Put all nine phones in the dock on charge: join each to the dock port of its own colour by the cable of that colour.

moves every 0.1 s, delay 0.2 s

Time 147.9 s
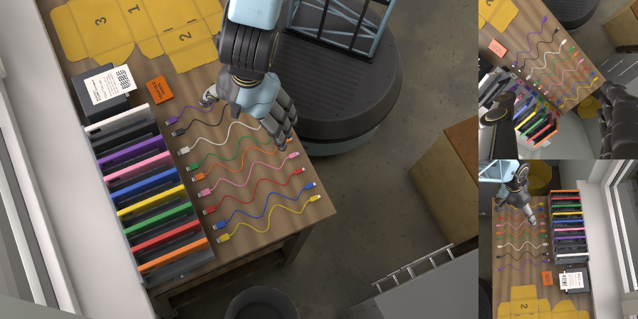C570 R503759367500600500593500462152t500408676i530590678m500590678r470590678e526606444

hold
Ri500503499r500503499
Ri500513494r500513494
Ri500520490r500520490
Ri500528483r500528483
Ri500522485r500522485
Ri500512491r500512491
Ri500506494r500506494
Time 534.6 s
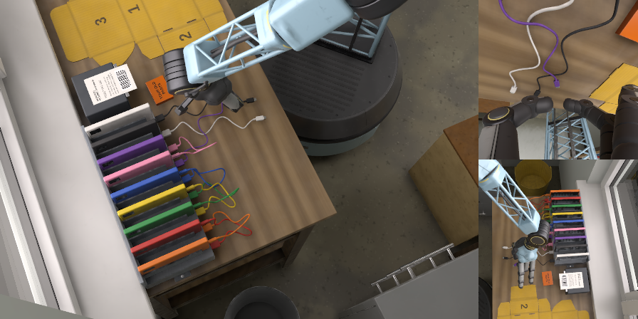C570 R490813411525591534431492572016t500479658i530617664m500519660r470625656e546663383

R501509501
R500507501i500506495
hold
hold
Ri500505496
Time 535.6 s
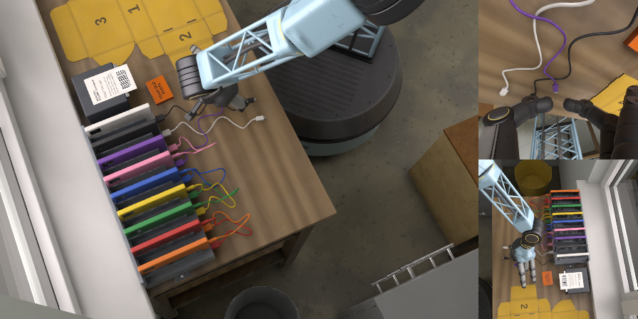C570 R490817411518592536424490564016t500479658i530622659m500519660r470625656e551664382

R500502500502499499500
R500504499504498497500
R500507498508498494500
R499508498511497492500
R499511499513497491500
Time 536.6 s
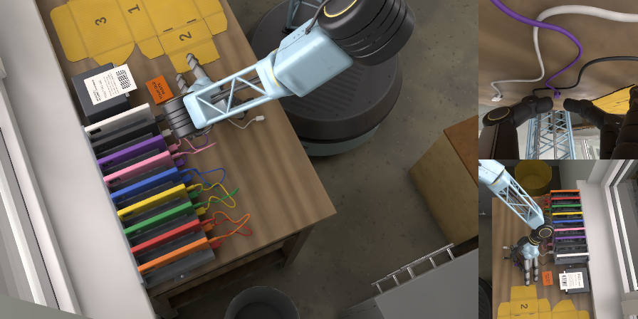C570 R490824411529577557418489556016t500479658i530624657m500519660r470625656e548684376

R497501502
R495500503
R493499505
R492500506
R493500505
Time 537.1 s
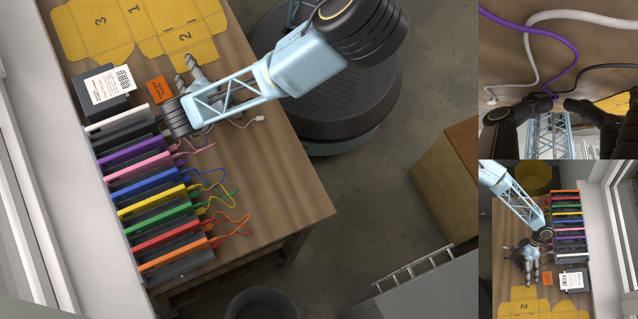C570 R489825412529577557418489556016t500479658i530624657m500519660r470625656e546686376

hold
R500500500
R502502499
R502503499
R501505499
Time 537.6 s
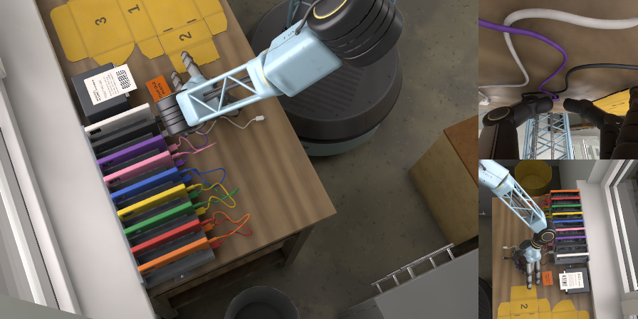C570 R487825413529577557418489556016t500479658i530624657m500519660r470625656e544686376

hold
hold
R499503500
Rt500499502
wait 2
R497503497
R496503495t500499502
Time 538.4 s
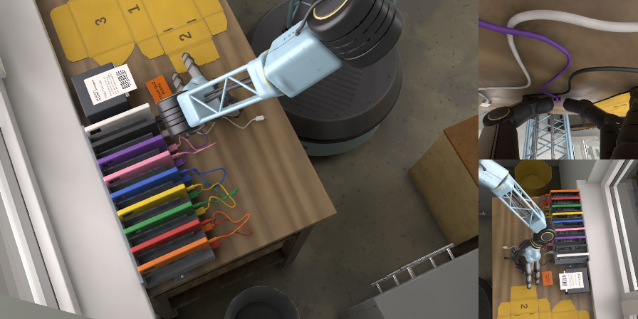C570 R487826413529577556418490556015t500480657i530625657m500519660r470625656e544686376

R496503495
Rt500498503
hold
R500503500t500497503
hold
R500501501
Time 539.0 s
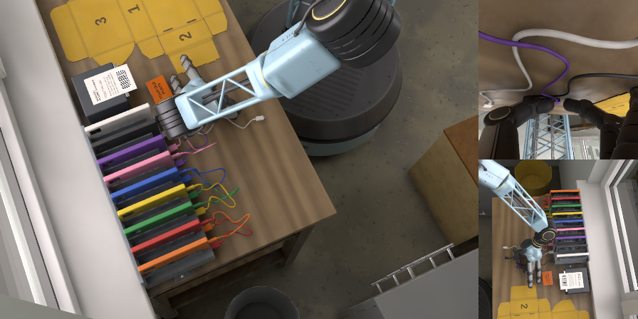C570 R486826412529577556418490556014t500481657i530625657m500519660r470625656e544687376

R501499502t500496503
R503499504
R504500505
R502502503
R501504501
R500505500
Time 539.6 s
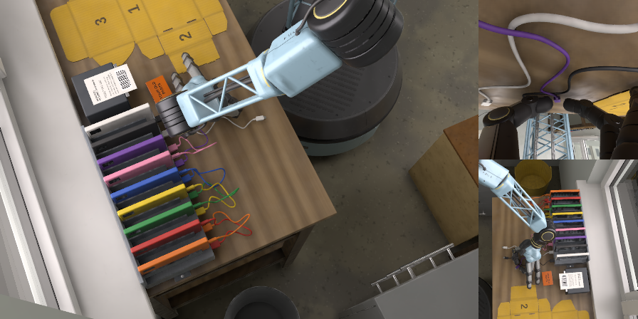C570 R487825413529577556418489556017t500479659i530625657m500519660r470625656e544686376

Rt500499501
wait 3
Rt500503500m500497500
R499504501501500501500t500504500m500495500
hold
R499503501t500504500m500495500
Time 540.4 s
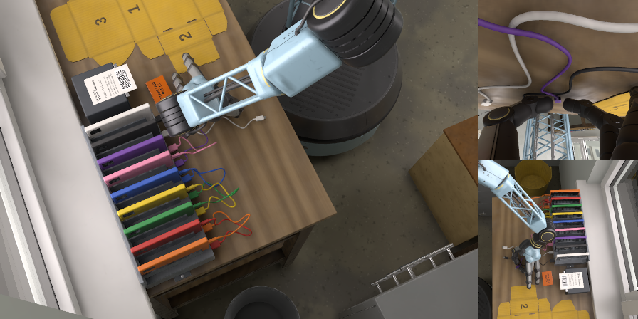C570 R487826413529577556418490556014t500480658i530625657m500517660r470625656e544686376

Rt500503501m500495500
Rm500495500
Rt500500499i500499501m500496498r500499501
Rt500506496i500495505m500488492r500494505
Rt500511493i500493506m500480486r500493506
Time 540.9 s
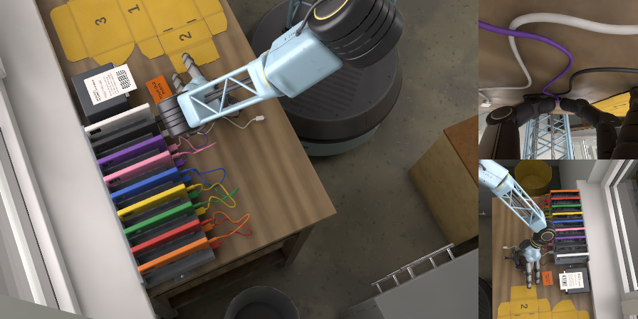C570 R487826413529577557418489556006t500483658i530625657m500512661r470625656e545686376

Rt500513492i500493506m500479485r500493506
Rt500515492i500493506m500477485r500492506
Ri500492506r500492506
Rr500492506
Ri500492506r500492505
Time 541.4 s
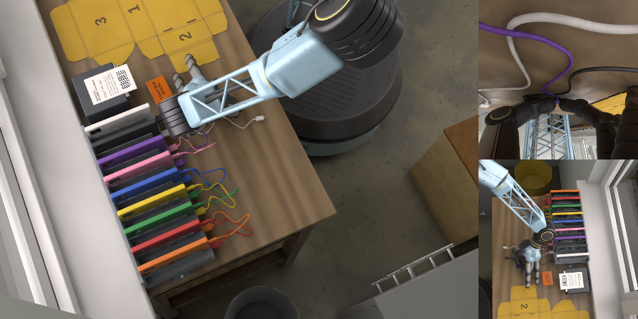C570 R487826413528577557418488556005t500483657i530622660m500512660r470615665e545686376

Ri500492506r500492505
Rr500492505
Rr500492504
R501498500
R501490500500501500500
